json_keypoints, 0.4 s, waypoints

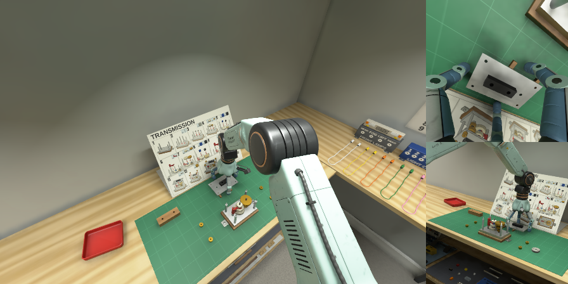R 574 81 16, 0 0 -100, -50 86 0, 105, tips 0 -61 147, 53 30 147, -52 30 147. Base. Camera 57 201 724, 75 -8 -66, -11 -99 0
{"arm": {"points": [574.1, 80.9, 136.4, 605.8, 27.1, 16.3, 542.7, 135.4, 16.5], "thumb": [0.0, -60.9, 146.8], "index": [52.7, 30.3, 146.7], "middle": [-52.2, 30.4, 147.0]}, "base": [0.0, 0.0, 0.000]}

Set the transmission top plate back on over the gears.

{"arm": {"points": [573.6, 80.9, 136.3, 602.6, 31.8, 16.2, 545.1, 130.5, 16.4], "thumb": [0.0, -53.9, 146.9], "index": [47.1, 27.0, 146.6], "middle": [-47.6, 27.7, 147.0]}, "base": [0.0, 0.1, 0.000]}
